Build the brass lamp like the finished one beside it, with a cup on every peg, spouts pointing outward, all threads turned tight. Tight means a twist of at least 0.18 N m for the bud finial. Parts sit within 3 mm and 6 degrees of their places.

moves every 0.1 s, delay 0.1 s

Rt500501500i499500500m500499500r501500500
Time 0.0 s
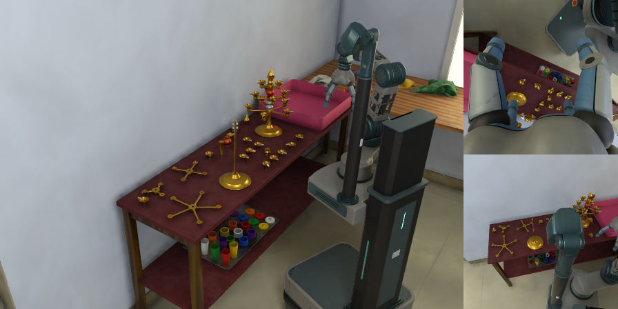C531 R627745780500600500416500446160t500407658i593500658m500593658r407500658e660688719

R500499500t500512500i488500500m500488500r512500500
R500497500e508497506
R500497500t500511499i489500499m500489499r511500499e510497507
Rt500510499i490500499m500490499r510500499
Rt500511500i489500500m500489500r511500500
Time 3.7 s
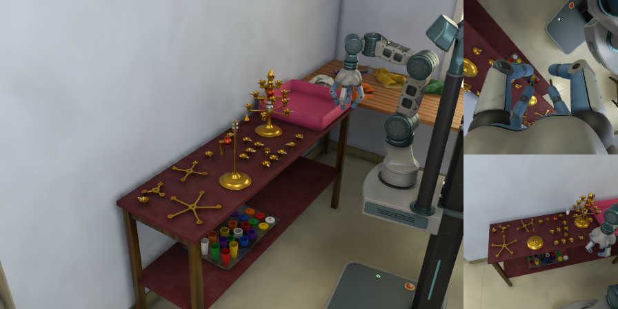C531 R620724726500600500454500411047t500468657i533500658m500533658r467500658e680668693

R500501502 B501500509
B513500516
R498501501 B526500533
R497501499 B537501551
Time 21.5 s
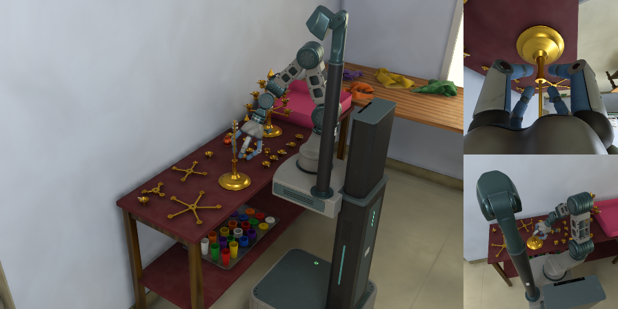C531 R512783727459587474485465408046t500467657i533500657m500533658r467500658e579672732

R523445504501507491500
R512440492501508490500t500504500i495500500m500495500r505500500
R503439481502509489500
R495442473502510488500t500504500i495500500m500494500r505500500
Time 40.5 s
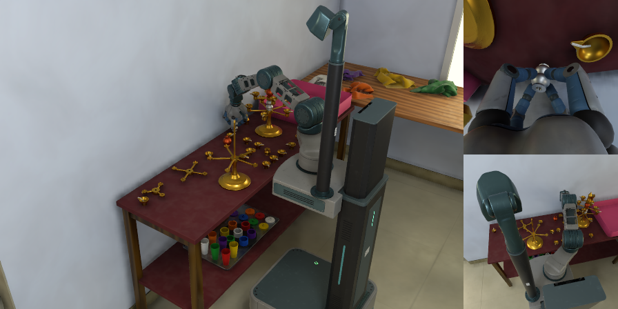C531 R503808846498593538402490519026t500478657i522500657m500523657r475500658e542712772

R501467465499492499500m499481491
R502463451497488498500
R503462446496485498500
R503462446496482498500
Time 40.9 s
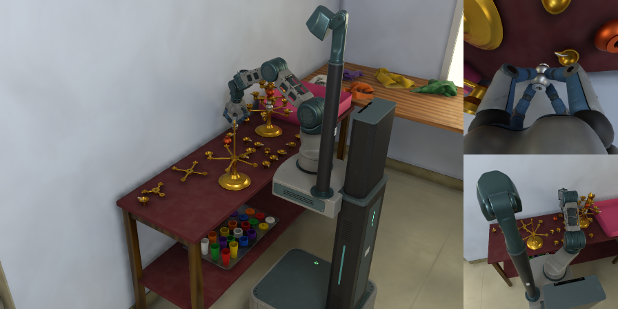C531 R503798835496593536401492511026t500478657i522500657m500523657r475500658e547698764

R503462446496481498500
R503461447496480498500
R503460448496479498500
R503460449497478498500
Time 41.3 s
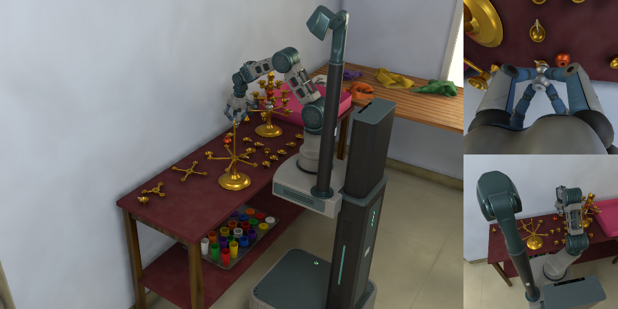C531 R504781809489595528402494482026t500478657i522500657m500523657r475500658e558682751

R503459449497477499500i485500493m499481491
R503459449497476499500m499481491
R504459450497476500500m499481491
R503459450498477500500m498481491
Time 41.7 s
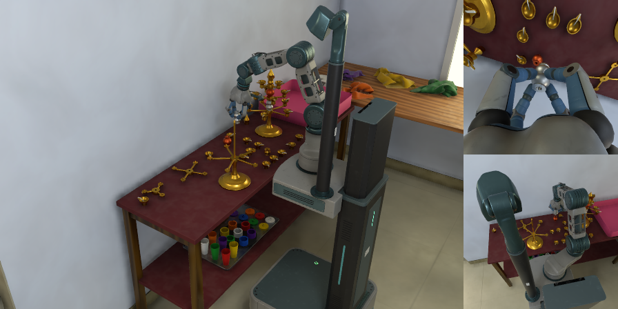C531 R505766790483596522411495455026t500478657i522500657m500523657r475500658e572673738

R502458449498477501500m498481491
R502458449498477501500m498481491
R502459449499477502500m498481491
R501460448500478502500m498481491
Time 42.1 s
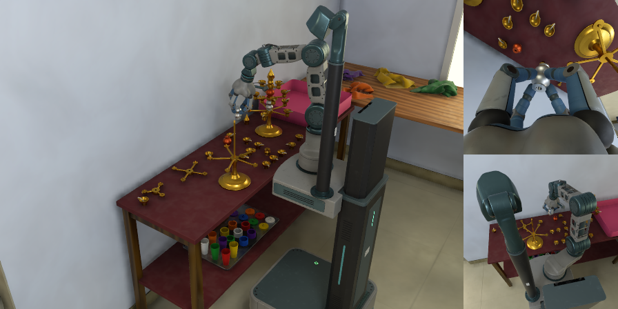C531 R505749769477596513431493428026t500478657i522500657m500523657r475500658e585668729

R500461447500479503500m498481490
R499462446500480503500m498481490
R497466444500481503500m498481490
R494473442500483503500m498481490
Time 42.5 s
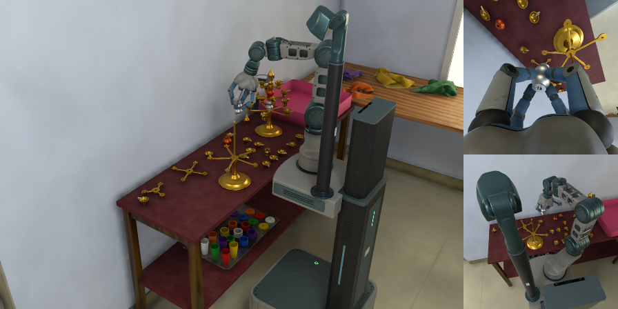C531 R506731744470595504459491409026t500478657i522500657m500523657r475500658e596668724

R490487448500486502500m498481490
R488499458500490502500m498481490
R492503476500494501500t500512495m498481491
R498500491m497481491
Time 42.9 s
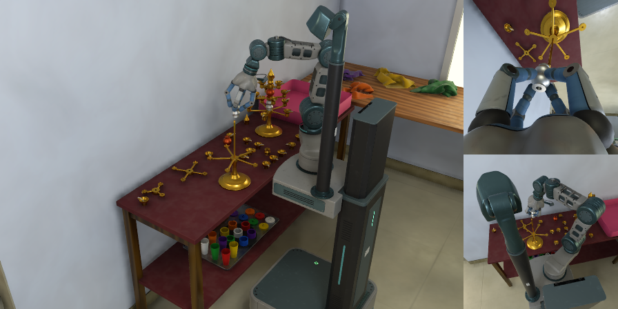C531 R502725723466594499479491403026t500478657i522500657m500523657r475500657e596668726

Rm497481490
R500499500499500501500i485501493m497481490
Ri485501493m497481490r520501490
Ri485501493m497481490r520501490
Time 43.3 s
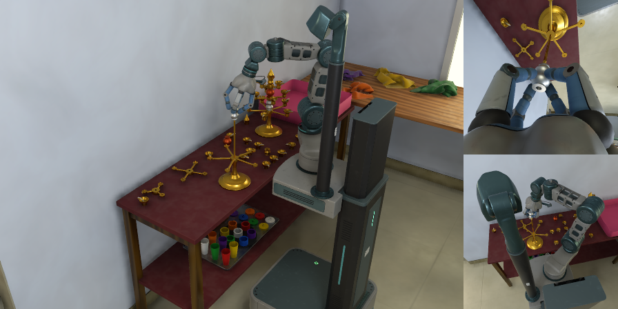C531 R501726720466594498481491402026t500478658i522500657m500523657r475500657e595668727

Ri485501493m497481490
Rm497481490
Rm497481490
Rm497481490
R500499500501500499500m497481490
R499499500502500497500i486501493m497481490
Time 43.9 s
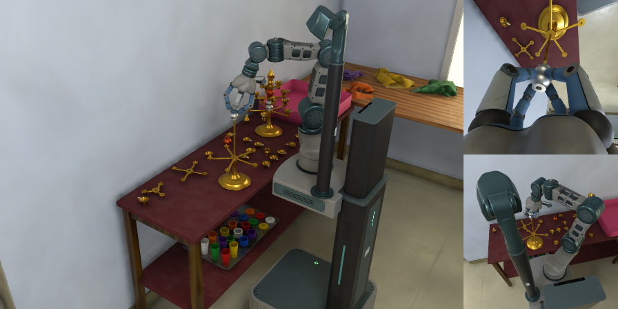C531 R501726720466594498481490402026t500478658i522500657m500523657r476500657e596668727

R498501499502501495500m497481490
R499503499502501496500m497481490
R500504500501500498500m497481490
R501504500m497481490
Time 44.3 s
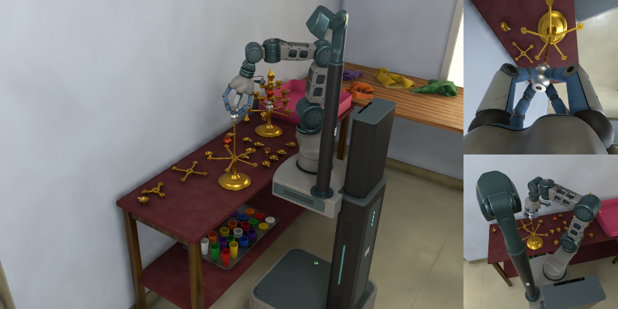C531 R500727720471596500480494402026t500478658i523500657m500523657r476500657e592668727

R501505500m497481491
R500505500m497481491
Rm497481491
Rt499512494m497481490
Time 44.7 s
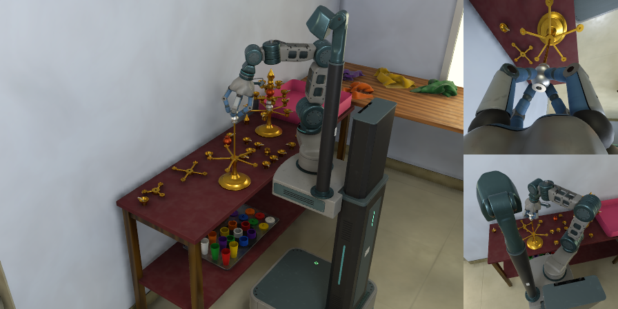C531 R501729720471596500480494402026t500478658i523500657m500523657r476500657e591668727

R501499500t499512494m497481490
Rt499512494m497481490
R500501500i486500494m497481491
R501513500t499512495m497481491
R502527500t499512495m497481491
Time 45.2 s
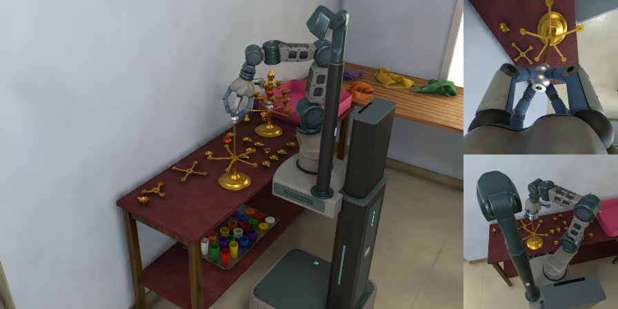C531 R501730720471596500480494402026t500478657i523500657m500523657r476500657e591668727

R501534501497499502500t499512495m496481491
R501534501494499503500m496481490
R501534501490499505500m496481490
R500535501488498506500m496481490
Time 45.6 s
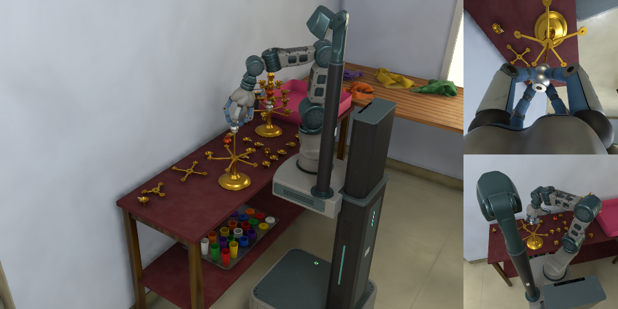C531 R501743721469595496481490402026t500478657i523500657m500523657r476500657e592668726

R501534501487498507500m496481490
R501534501487498507500t499512495m496481491
R501534501489499505500t499511495m496480490
R500533500492499504500t499512495m496480490r520501490
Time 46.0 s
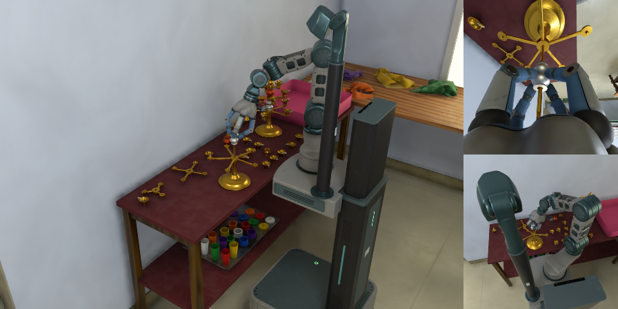C531 R501758721461590479485472405027t500478657i523500657m500524657r476500657e590668726

R500530500t499511495m496480489e483506509
R500526499t499511495m496479489r520501490e485507506
R500518499t499511495i485501493m496480489r520501490
R500513499t500508497i489501495m497484493r515501493
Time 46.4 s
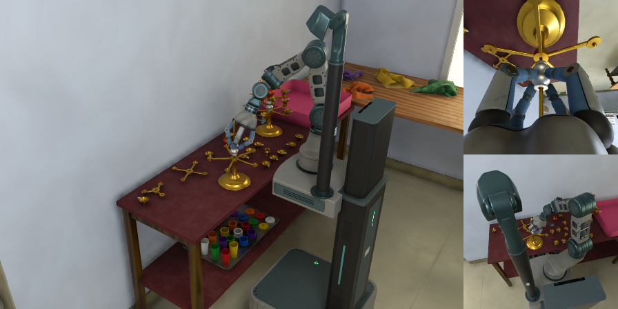C531 R501770721458587473487465407027t500478657i523500657m500524658r476500657e583669729

R500506499t500503499i496500499m499495498r505500498
R500502499t500499500i501500500m500501500r499500500
Rt500497500i503500500m500503500r497500500
R500502500t500495500i505500500m500505500r495500500
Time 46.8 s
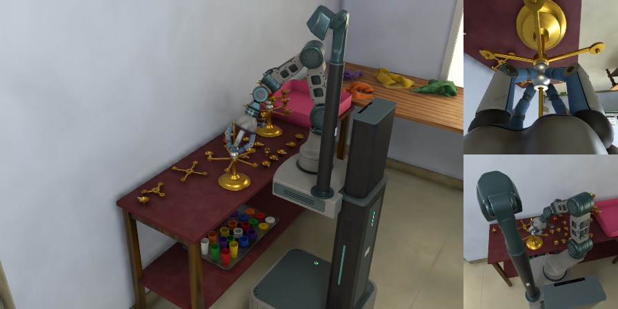C531 R501774721458587473487465407029t500477657i524500657m500525658r475500657e581670729

Rt500490500i509500500m500508499r491500500
hold
Ri505500500m500504500r496500500
R500497500t500499500m500501500
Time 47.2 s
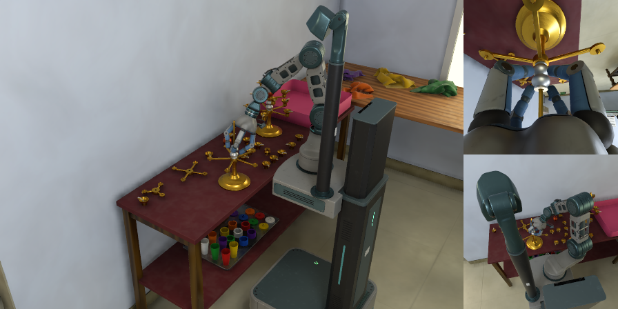C531 R501775721458587473487465407042t500470657i530500658m500531658r469500658e580670730

R502486501r501500500
R507475505m500499500
R520475513500500499500
R534485521501500498500
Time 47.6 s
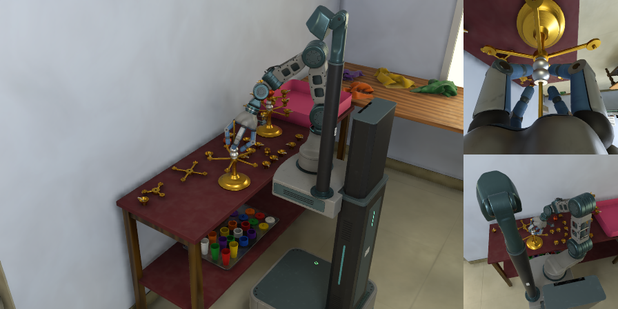C531 R503769721458587473487465407047t500467657i533500658m500534658r467500658e585669728

R544503521503501494500
R547519521506501490500
R543526526507501487500
R537527532508502486500
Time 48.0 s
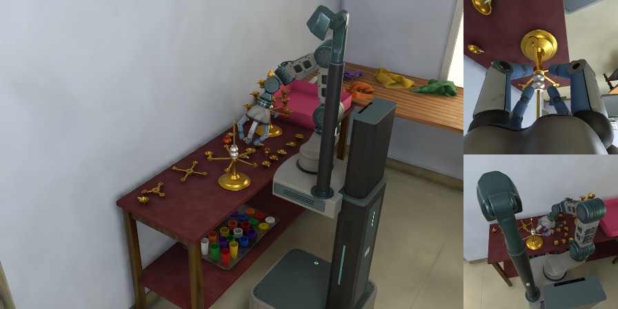C531 R520769730464591477484470406046t500467657i533500658m500533658r467500658e596668725

R531533533509502486500
R524541529509502485500e475506513
R518549524509502485500e463511517
R514553519509502487500e454514518
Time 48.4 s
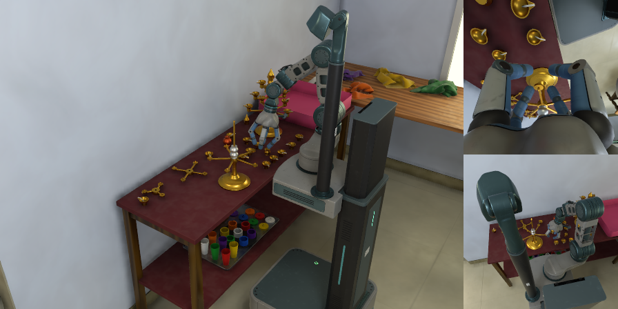C531 R533781742480597487477483404046t500467657i533500658m500533658r467500658e592669728

R509551514508501490500e453516516
R506543509507501492500e458518513
R504524505e476511506
Re491504502
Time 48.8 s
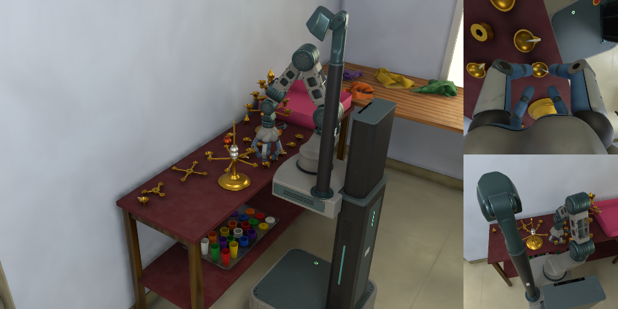C531 R539804749499600498473498404046t500467657i533500658m500533658r467500658e573676736

hold
R500501500
hold
hold
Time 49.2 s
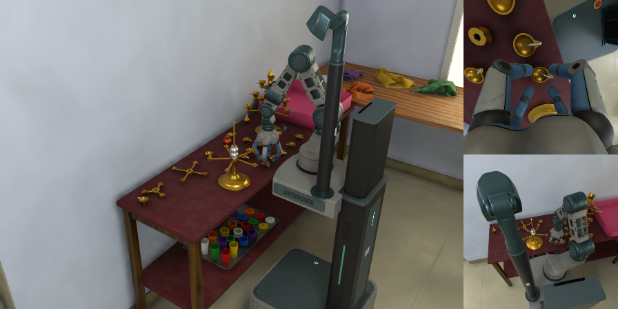C531 R540806750500600500473500404046t500467657i533500658m500533658r467500658e571677736

R500501500500499499500
R500507501500498499500
R499514501500496500500
R499516501500497500500
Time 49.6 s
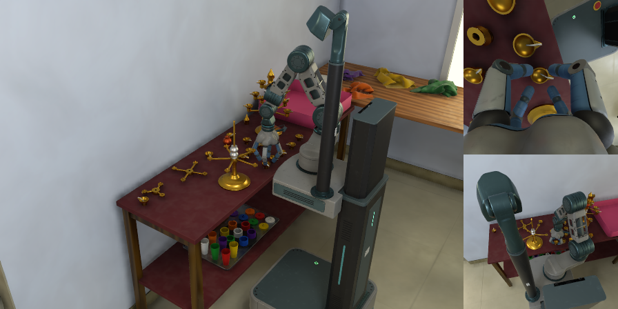C531 R540806750500600500474500403046t500467657i533500658m500533658r467500658e569678737

R500513500t500504501i495500500m500495500r505500500
R500507500
R500503500t500504500i495500500m500495500r505500500
R500501500t500506500i495500500m500495500r505500500
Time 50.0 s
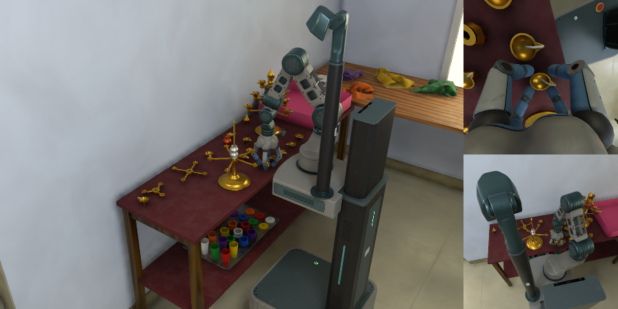C531 R539813750501600500477500403041t500470658i530500658m500530658r470500658e565681739

Rt500506500i495500500m500495500r505500500
Rt500501500i498500500m500499500r502500500
Rt500503498i495500498m500494497r505500498
R500498500t500506496i490500495m500489495r510500495
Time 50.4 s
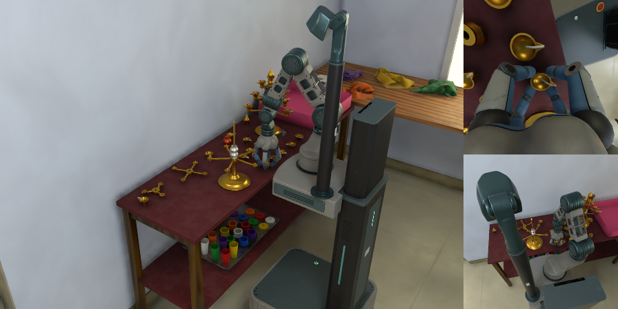C531 R539813750500600500477500403035t500473658i527500658m500527658r473500658e565681739

R500487501t500509496i486500494m500485494r514500494
R502475501m500486494r513500494
R507468500
R511467495e539484482
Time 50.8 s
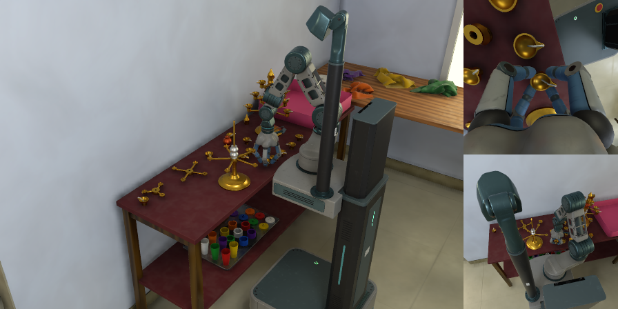C531 R540807750500600500477500403033t500474657i526500657m500526657r474500657e569678737

R508463481500496500500e543487475
R502457466500492500500e543487471
R495457457500486500500e536487474
R489461454499481499500e527491482
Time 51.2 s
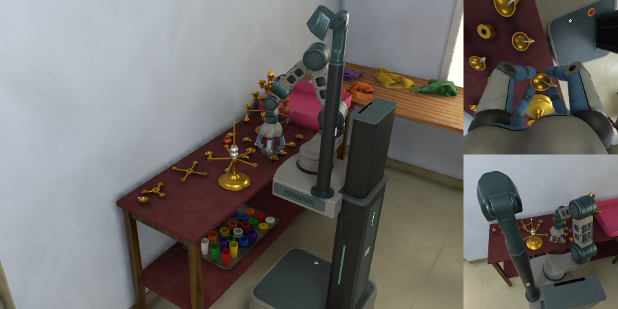C531 R543791743500600501482501402033t500474657i526500657m500526657r474500657e587671727

R485465453499478499500e516494491
R481469451499477500500e506496499
R475477450499478500500e490498502
R470485451500479500500e476501501
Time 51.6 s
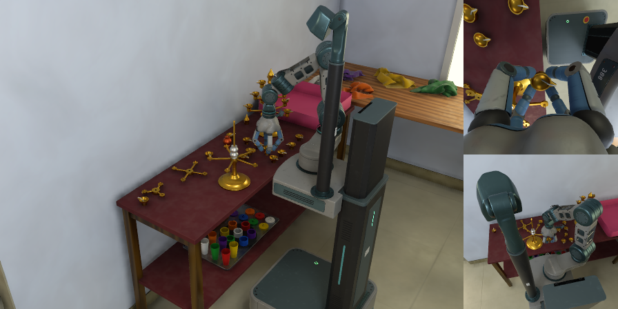C531 R538777726500600501508501400033t500474657i526500657m500526657r474500657e595668722

R470496458500484499500
R474503467499489500500
R484504482
R495502494499498500500
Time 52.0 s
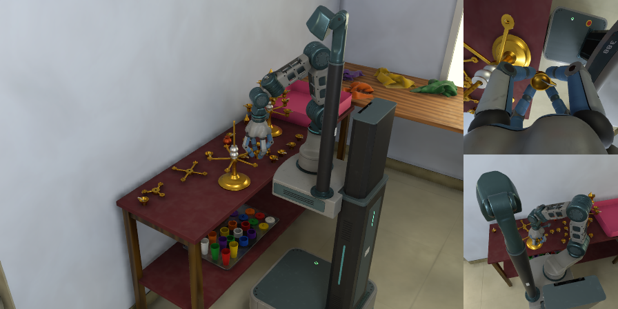C531 R524773706500600501535501406033t500474657i526500657m500526657r474500657e583669721

hold
hold
hold
hold
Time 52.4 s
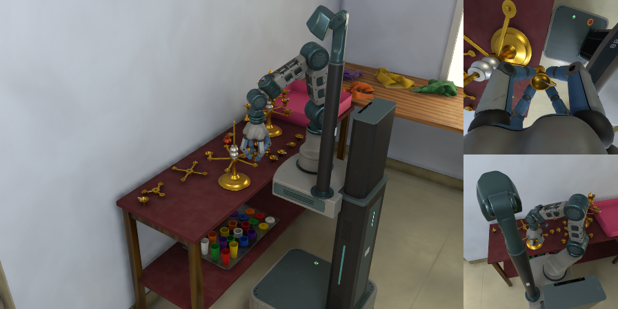C531 R523773704500600500537500407033t500474657i526500657m500526657r474500657e581669721

hold
R500506500500498500500
R500511500500496500500
R499511501
R499508501
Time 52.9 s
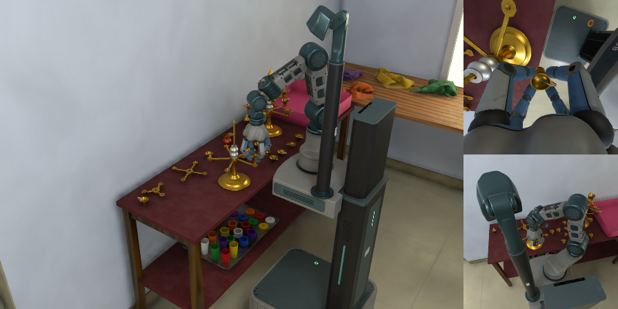C531 R523776704500600500539500408033t500474657i526500657m500526657r474500657e580669721

R499507500
R500507500
hold
hold
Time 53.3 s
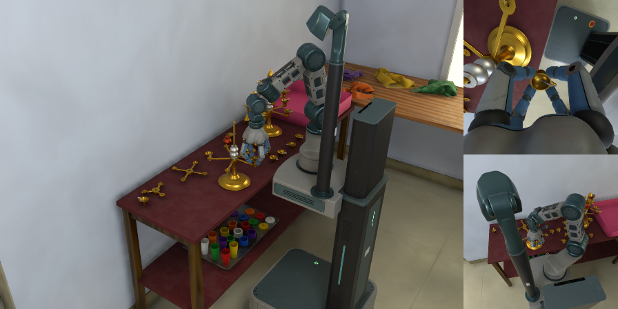C531 R523779704500600500540500408033t500474657i526500657m500526657r474500657e577670720

hold
Rt500504499i493500498m500493498r506500498
Rt500501500i499500500m500501500r499500500
Rt500498500i502500500m500502500r498500500
Rt500496500i504500500m500504500r496500500
Rt500495500i505500500m500504500r496500500
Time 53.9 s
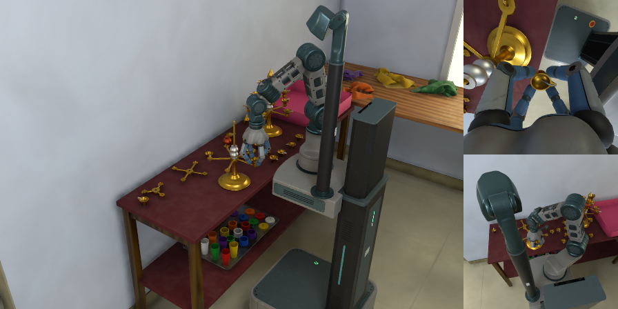C531 R523779705500600500540500408037t500472657i528500658m500528658r472500657e577670720

hold
Rm500503500r497500500
Rt500499500
Rt500499500
Rr499500500
R499493500
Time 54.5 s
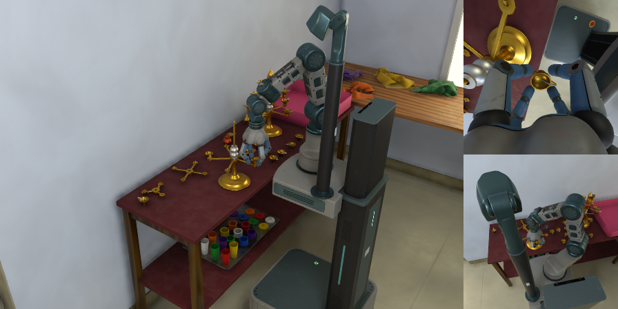C531 R523779704500600500540500408046t500468657i532500658m500533658r468500657e577670720

R499480500
R490476492
R474482477
R458491467
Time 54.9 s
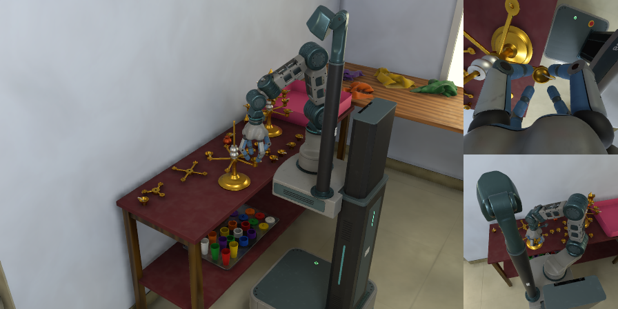C531 R521773703500600500540500408046t500467658i532500658m500533658r467500657e580669721

R448498465
R445503468500500501500
R443508473500500502500
R442512478500500503500
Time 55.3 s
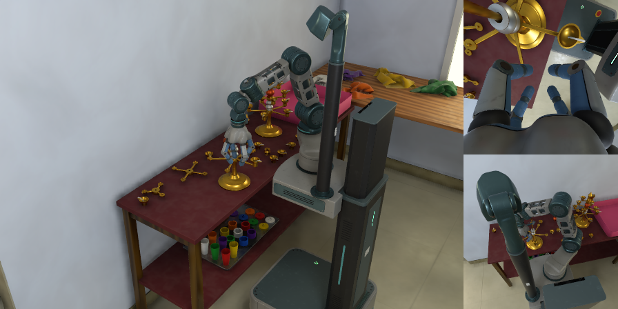C531 R501771690500600500540500408046t500467658i532500658m500533658r467500657e559673716

R441516482500500504500
R440519486500500504500e454525483
R440522489501500504500
R441524493501500504500
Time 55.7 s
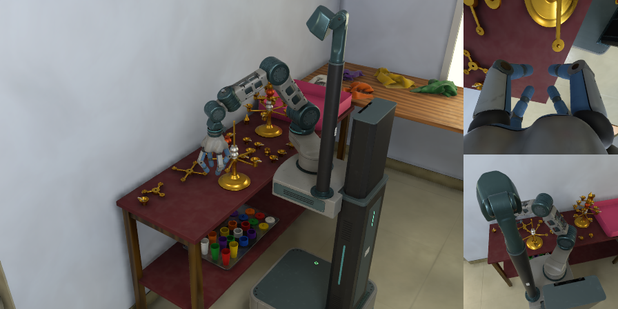C531 R476777682497600501540502408046t500467658i532500658m500533658r467500657e538681708

R441525494500499505500
R440525496500500505500
R441525498500500505500
R441525499501500504500
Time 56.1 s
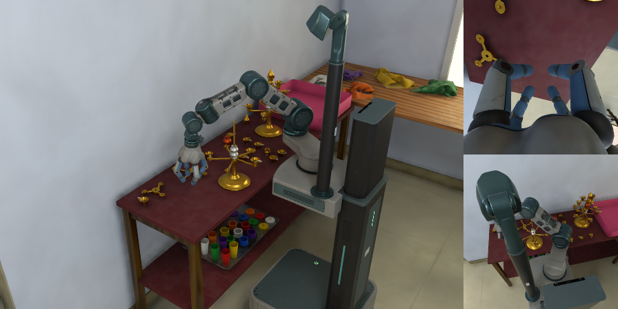C531 R451787679493600502540505409046t500467658i532500658m500533658r467500657e517694702

R440525499501500504500
R440524498501500504500
R439523498500500504500
R443519497500500504500
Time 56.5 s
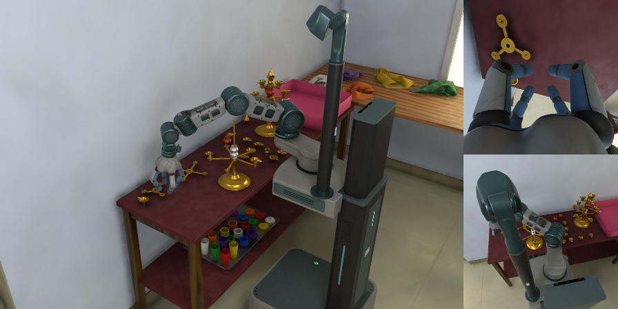C531 R426798679489599503540507409046t500467658i532500658m500533658r467500657e498709696

R450515496500500504500
R465510497
R483505500
hold
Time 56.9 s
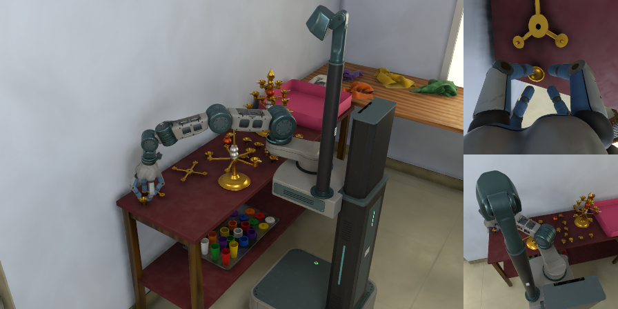C531 R405805677486599503540508409046t500467658i532500658m500533658r467500657e483723689

hold
hold
hold
R498509501501501501500
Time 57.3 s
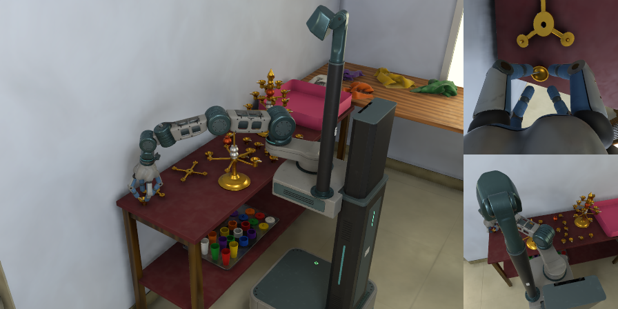C531 R404805677485599503540509409046t500467658i532500658m500533658r467500657e483724688

R497517502501502501500
R497519501e497516498
R497514501t500505500i494500500m500494500r505500500
R499508501
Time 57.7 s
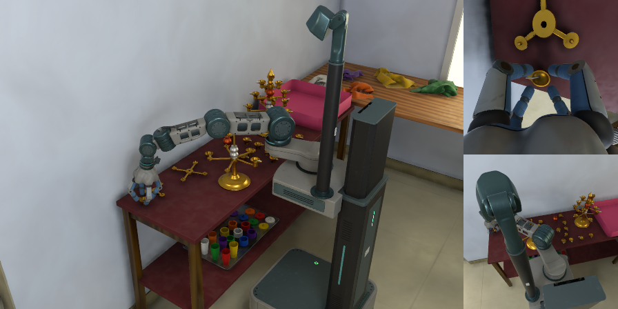C531 R403810678484599504538510408046t500467658i532500658m500533658r467500657e482728687

R499504500t500505500i494500500m500494500r505500500
R500501500t500505500i494500500m500494500r505500500
Rt500502499i496500498m500496498r503500499
Rt500505498i492500496m500492496r508500497
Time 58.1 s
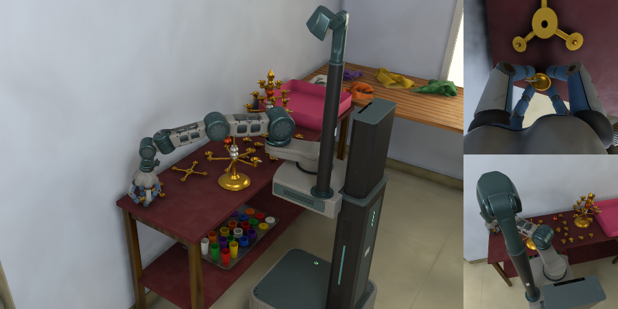C531 R403813678484599504538510408036t500472658i527500658m500528658r471500658e482730687

Rt500508496i487500494m500487494r513500494
R501498500i487500494m500487494r513500494
R504488501
R509477504
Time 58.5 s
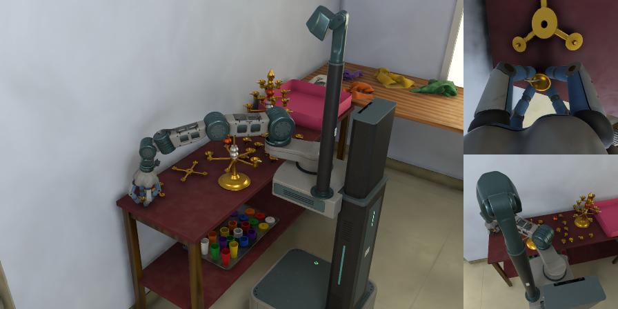C531 R403813678484599504538510408034t500473657i526500657m500526657r473500657e482730687

R523472515
R538473526
R547473532
R549472532
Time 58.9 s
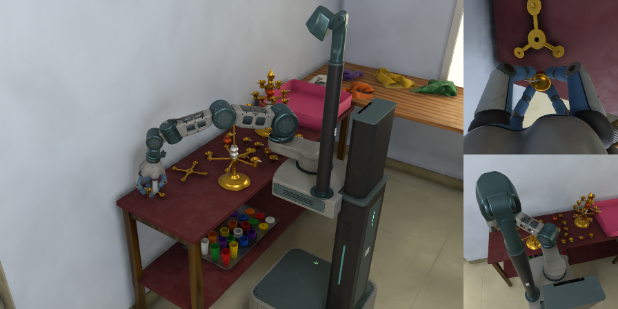C531 R409804682484599504538510408033t500474657i526500657m500526657r473500657e490717695

R549471530500496499500e543464530
R548470529500492499500
R548469529500489499500
R548469528500487499500
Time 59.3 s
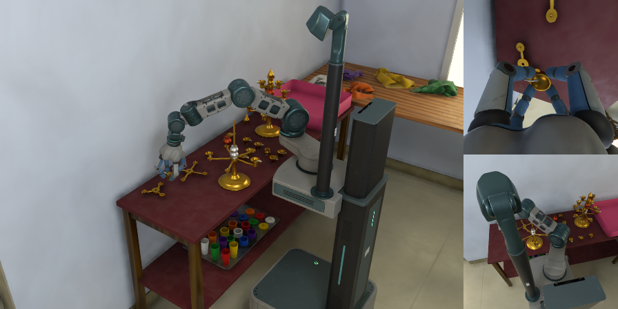C531 R432790696483598503543511410033t500474657i526500657m500526657r473500657e510700708

R549470527500486498500
R550472528500486499500
R550476529500486499500
R550481530500487499500
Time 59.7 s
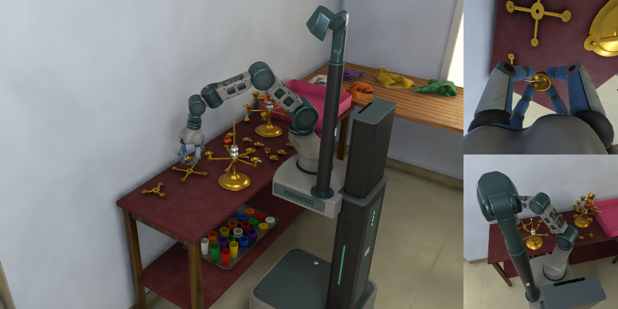C531 R453778707483598500559511420033t500474657i526500657m500526657r473500657e531686717

R544491528500490499500
R535499524500493499500
R520502514
R507501505
